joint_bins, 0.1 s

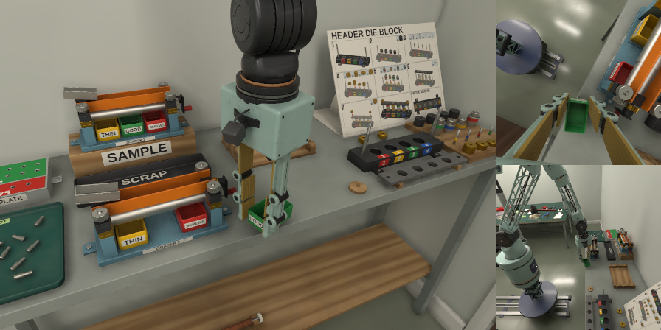R joints 0 36 126 0 17 71, 646 -4 51, 2 0 -100, 94 33 2, 49. Torso joints 147. Base. Camera 235 219 472, 75 -36 -56, -42 -91 3

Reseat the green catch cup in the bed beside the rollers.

124 127 132 134 126 101 64 128 128 128 128
